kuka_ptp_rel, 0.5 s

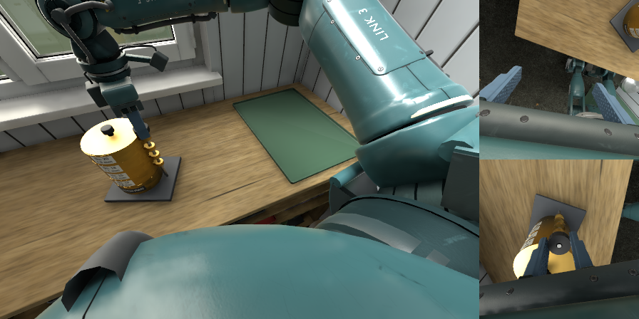R joints 114 11 -107 82 -65 82 154, 475 -6 1006, 1 0 -100, -100 -3 -1, 32. L joints 143 67 -108 104 -62 115 -140, 355 349 1157, 0 0 -100, 0 -100 0, 110. Torso joints 349. Base. Head -31 51. Camera 95 -39 1272, 55 -32 -77, -51 -86 0

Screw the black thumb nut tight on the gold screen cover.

R: PTP_REL {A1 0.26, A2 -0.25, A3 -0.46, A4 -0.25, A5 0.38, A6 -0.18, A7 2.24}
R: GRIP(40.9)
L: PTP_REL {A1 -0.01, A2 -0.06, A3 0.00, A4 -0.07, A5 0.01, A6 0.01, A7 -0.02}
